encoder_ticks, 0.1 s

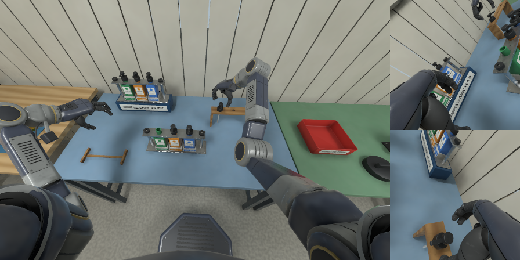R joints -9 60 16 53 14 -87 -49, 665 -101 180, 0 0 -100, 66 75 0, 66, tips 15 6 124, 23 87 125, 6 87 125, -10 40 66, -21 39 60. L joints 69 41 -25 92 71 -95 -58, 471 413 226, 34 -8 -94, -73 61 -31, 70, tips 15 -4 124, 24 -89 126, 6 -89 125, -10 -40 66, -21 -39 60. Torso joints 608. Base. Camera 108 6 661, 60 3 -80, 5 -100 0
1950,2730,2231,2651,2207,1055,1494,66,15,6,124,23,87,125,6,87,125,-10,40,66,-21,39,60,2829,2511,1760,3093,2852,965,1393,70,15,-4,124,24,-89,126,6,-89,125,-10,-40,66,-21,-39,60,608,0,0,2048

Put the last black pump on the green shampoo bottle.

1950,2710,2233,2642,2212,1080,1483,41,15,19,124,23,75,125,6,76,125,-10,40,66,-21,39,60,2829,2512,1759,3093,2852,965,1393,70,15,-4,124,24,-89,126,6,-90,125,-10,-40,66,-21,-39,59,608,0,0,2048
